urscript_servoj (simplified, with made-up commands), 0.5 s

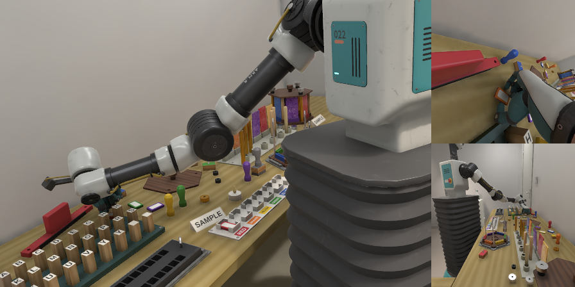R joints 38 21 41 -20 -89 92, 455 -534 2, -14 4 -99, -28 -96 0, 22, tips 17 21 106, 17 73 107, 6 44 74, -10 40 66, -21 39 60. Torso joints 385. Base. Camera 606 594 546, -38 -87 -32, -90 43 -10
servoj([0.6545, 0.3596, 0.7146, -0.3534, -1.5490, 1.6047])
rq_move(197)
set_thumb([0.017, 0.021, 0.106])
set_index([0.017, 0.073, 0.107])
set_middle([0.006, 0.044, 0.074])
set_ring([-0.010, 0.040, 0.066])
set_little([-0.021, 0.039, 0.060])
set_torso([0.385])
set_base([0.000, 0.000, 0.0000])

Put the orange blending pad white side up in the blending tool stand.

servoj([0.6588, 0.3565, 0.6832, -0.3590, -1.5185, 1.6095])
rq_move(196)
set_index([0.017, 0.072, 0.107])
set_little([-0.021, 0.040, 0.059])
set_base([0.000, 0.000, 0.0001])
